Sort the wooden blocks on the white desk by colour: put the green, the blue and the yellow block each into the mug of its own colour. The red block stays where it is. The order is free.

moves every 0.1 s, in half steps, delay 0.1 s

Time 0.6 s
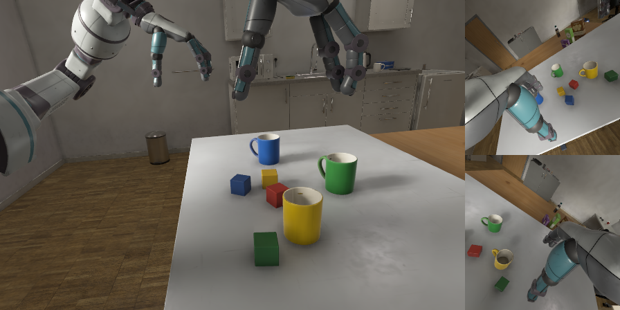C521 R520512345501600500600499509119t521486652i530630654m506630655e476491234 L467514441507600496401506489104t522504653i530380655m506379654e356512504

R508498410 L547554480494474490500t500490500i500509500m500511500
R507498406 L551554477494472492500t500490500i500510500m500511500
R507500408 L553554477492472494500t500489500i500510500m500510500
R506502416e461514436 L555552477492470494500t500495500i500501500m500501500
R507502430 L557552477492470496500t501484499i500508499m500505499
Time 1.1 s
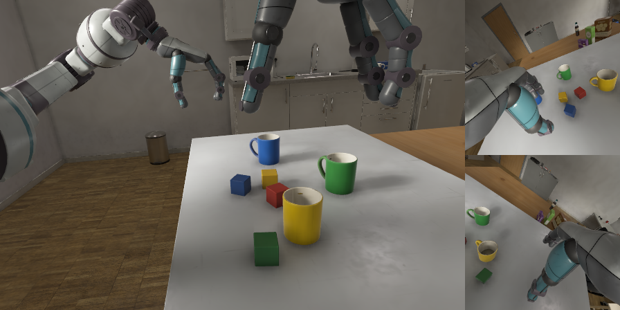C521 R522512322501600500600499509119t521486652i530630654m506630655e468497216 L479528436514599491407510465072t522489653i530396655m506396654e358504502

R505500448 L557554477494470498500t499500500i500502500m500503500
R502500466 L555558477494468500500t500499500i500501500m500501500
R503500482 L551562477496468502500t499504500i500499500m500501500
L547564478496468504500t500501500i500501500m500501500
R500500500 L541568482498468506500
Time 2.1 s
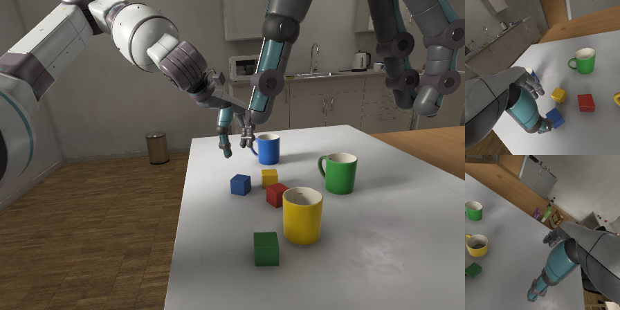C521 R523512312500600500600500509119t521486652i530630654m506630655e462499206 L501561427510599494440501420066t521485653i530399655m506399654e397462478

L506542496507478512500e569512477
L504530500507484514500e555516483
L504516500505492512500e535508486
Le518504493
hold
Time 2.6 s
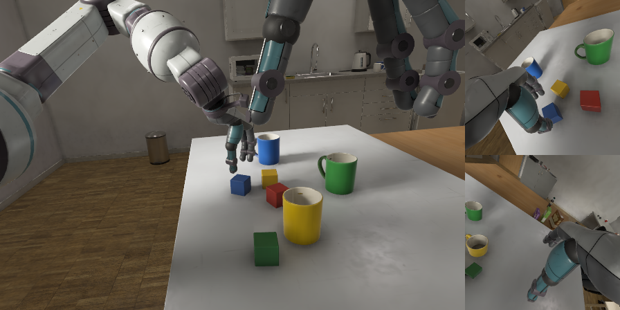C521 R523512312500600500600500509119t521486652i530630654m506630655e462499206 L502569427500600500453499412066t521485653i530399655m506399654e413463471

hold
L498504500
L500518502500498500500t500496500i500504500m500503500
L500536504t500495500i500505500m500505500e515530513
L500550504i500505500e521552525
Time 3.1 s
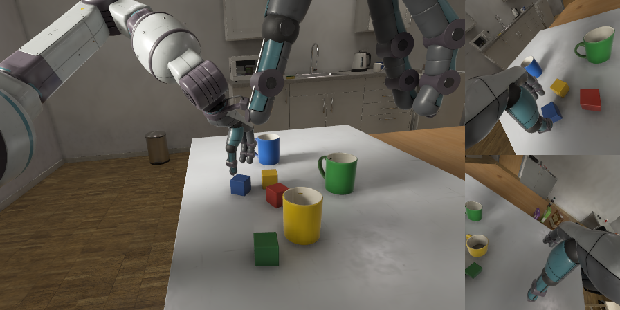C521 R523512312500600500600500509119t521486652i530630654m506630655e462499206 L502571427500600500453500412062t521483653i530401655m506401654e414463471

L498556504t500496500i500505500m500505500e523548519
L498546502500498498500t500496500i500505500m500505500e518528507
L498530500i500506500m500504500
L500512498t500496500i500506500m500504500
L500504500t500496500i500506500m500504500
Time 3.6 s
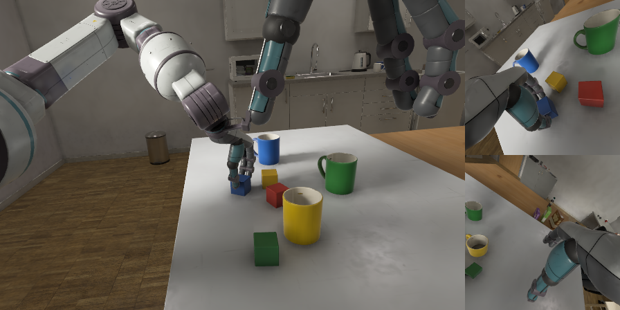C521 R523512312500600500600500509119t521486652i530630654m506630655e462499206 L502582427500600500454500411048t522477653i530410655m506408654e419472475

Lt500496500i500506500m500504500
Lt500501500i500501500m500504500
Lm500504501
Lt500499499i500502499m500499500
Lt500490498i500507498m500501499
Lt501482497i500512497m500503498
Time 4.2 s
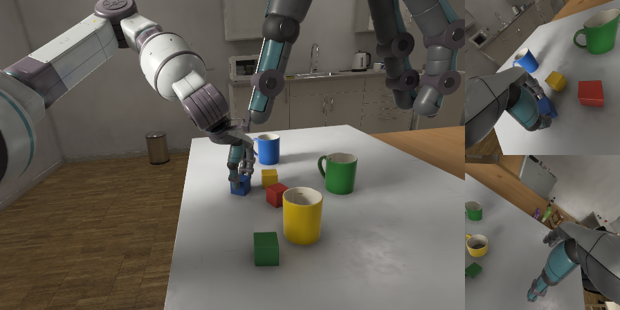C521 R523512312500600500600500509119t521486652i530630654m506630655e462499206 L502582427500600500454500411043t521477653i530414655m506413655e419472475

Lt502477496i500515497m500507498
hold
L500496502
L504482510
L511466521500502500500
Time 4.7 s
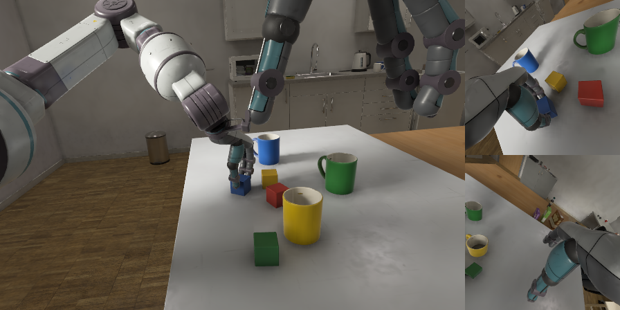C521 R523512312500600500600500509119t521486652i530630654m506630655e462499206 L502582428500600500454500411040t521474653i530415655m506413654e419472475

L520446535500508500500
L526432547500516500500
L531426561500522500500
L538428572502526500500
L542438580502528498500
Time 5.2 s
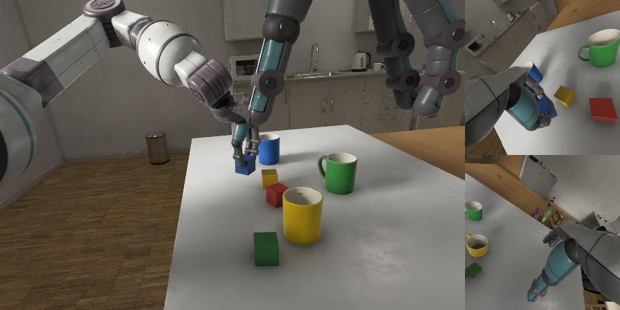C521 R523512312500600500600500509119t521486652i530630654m506630655e462499206 L507569437500600500446500416040t521474653i530415655m506413654e408472480

L546446586500530498500
L547456592500530498500
L549464594500528498500
L551476596500528498500
L551484594500528498500
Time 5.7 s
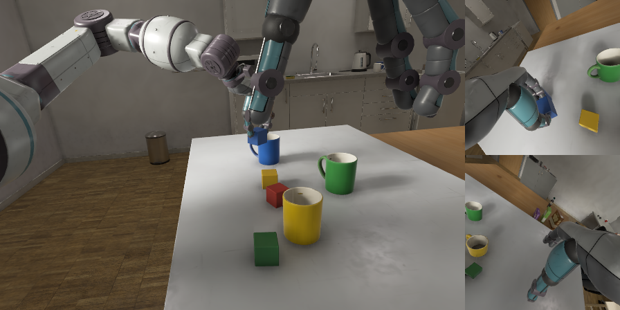C521 R523512312501600500600499509119t521486652i530630654m506630655e462499206 L518555460500600500426500433040t521474653i530415655m506413654e395478489

L544494584500524498500
L535498568502520498500
L524500547502514498500
R500500498 L515500529500508498500
L509500514500504498500
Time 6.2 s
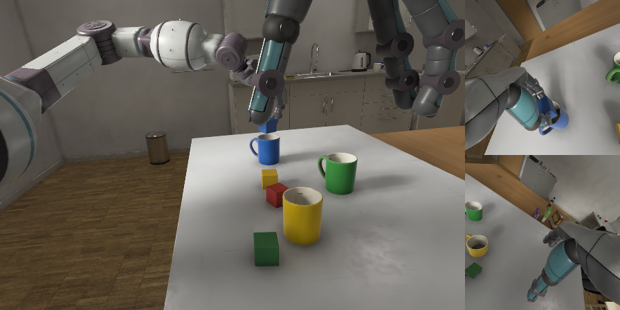C521 R523512312500600500600500509119t521486652i530630654m506630655e462499206 L528553480499600501414500449040t521474653i530415655m506413654e394484492

hold
hold
hold
hold
L498510498
L496520498
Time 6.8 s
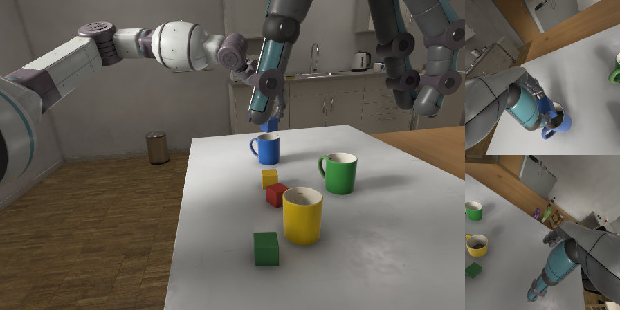C521 R523512312500600500600500509119t521486652i530630654m506630655e462499206 L529554481500600501413501451040t521474653i530415655m506413654e394485492

L496530498
L498532500
L500534500t504479496i499515496
L500532500498500500500
L500526500
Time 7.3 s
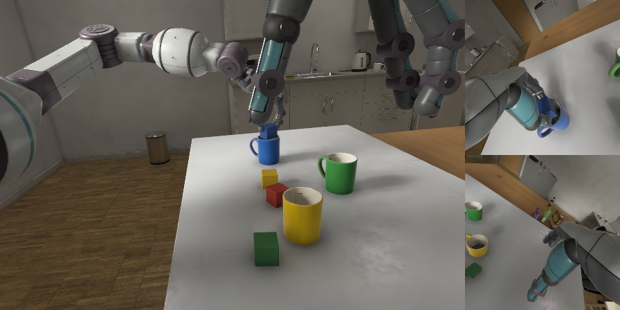C521 R523512312500600500600500509119t521486652i530630654m506630655e462499206 L529561481500600501413501451040t521474653i530415655m506413654e395487493

L500518502
L500508500
hold
hold
Lt501479496
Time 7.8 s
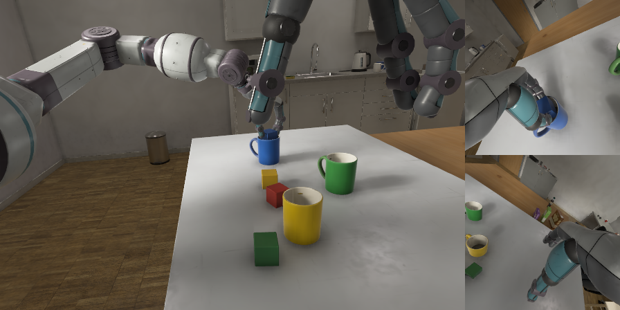C521 R523512312500600500600500509119t521486652i530630654m506630655e462499206 L529565481500600500413500451039t523474653i529415655m506414654e395489493

Lt501484497i500512497m500504499
Lt500495499i500504499m500501499
L500498500t501500500i500499500m500499500
L500496500t500501500
L500494500i500499500m500499500
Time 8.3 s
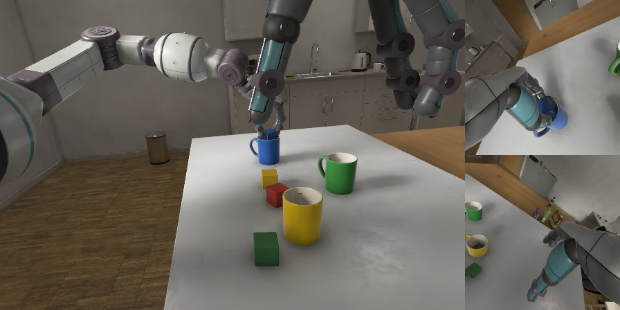C521 R523512312500600500600500509119t521486652i530630654m506630655e462499206 L529565481500600500413500451043t522476653i529413655m506413654e395489493

Lt500501500m500499500
Lt500502500i500497500m500497500
Lt500506500i500492500m500494500
Lt499508500i500489500m500491500
Lt499508500i500490500m500490500
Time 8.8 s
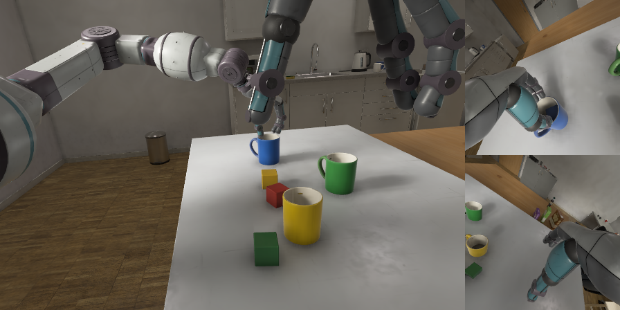C521 R523512312500600500600500509119t521486652i530630654m506630655e462499206 L529564481500600500413500451056t522482653i529405655m506406654e395488493

Lt499504500
hold
L500496498
L498482492500502500500
L497468482500506500500
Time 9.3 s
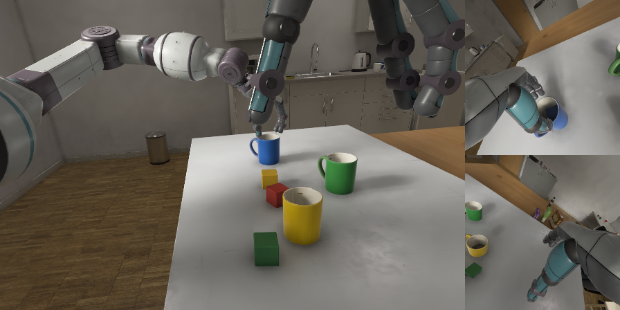C521 R523512312500600500600500509119t521486652i530630654m506630655e462499206 L529563481500600500413500451066t521486653i529399655m506399654e395488493

L494468456500516500500
L491480430500524500500
L488498412500528500500
L487512407500530502500
L487522405500530502500
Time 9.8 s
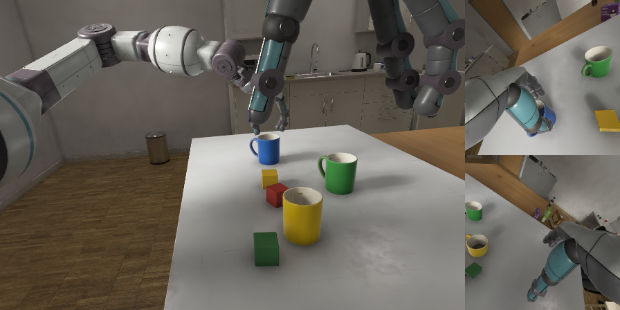C521 R523512312500600500600500509119t521486652i530630654m506630655e462499206 L527559465500600500406500467066t521486653i529399655m506399654e394486493

L487524403498532500500
L485528403498532500500e514508499
L485530409498530500500
L488528422498526500500
L493524438498522500500
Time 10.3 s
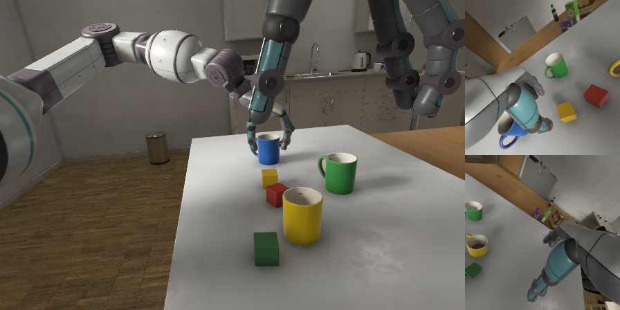C521 R523512312500600500600500509119t521486652i530630654m506630655e462499206 L524565441500600501400500494066t521486653i529399655m506399654e398486492

L496522458498514500500
L497518476498508500500
L498510490498504500500
hold
hold
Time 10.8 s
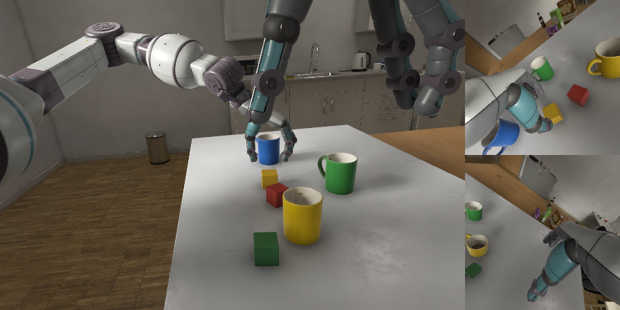C521 R523512312500600500600500509119t521486652i530630654m506630655e462499206 L523569433500600500400500503066t521486653i529399655m506399654e401486491

L500504500t500498500
L502518500500502500500t500494500i500504500m500504500
L502536500t500494500i500505500m500505500
L502552500t500495500i500505500m500505500
L500558500t500496500i500506500m500505500
L500548500t500496500i500506500m500505500
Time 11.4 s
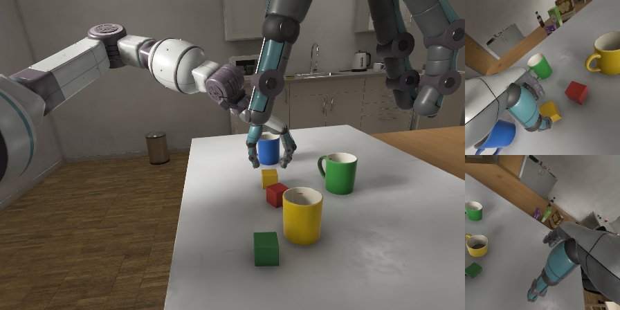C521 R523512312500600500600500509119t521486652i530630654m506630655e462499206 L523576433500600500400500504056t521480653i529404655m506404654e403488491

L500532498t500496500i500506500m500505500
L500514498t500496500i500507500m500505500
Lt500496500i500507500m500505501
Lt500500499i501502500m500505501
Lm500505500
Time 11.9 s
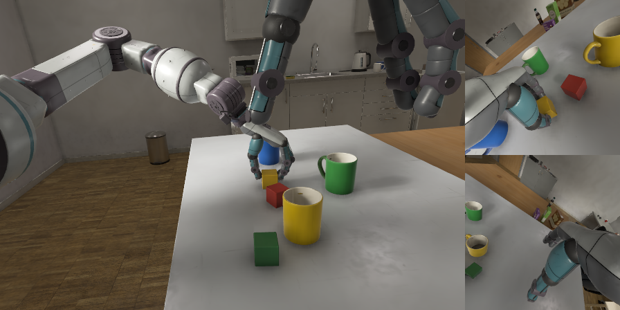C521 R523512312500600500600500509119t521486652i530630654m506630655e462499206 L523583433500600500400500504043t521475654i529413655m506412655e405490491

Lt500494499i500506499m500501499
Lt501485498i500511497m500502498
Lt501477496i499515496m500505498
Lt502477495i499515496m500506498
hold
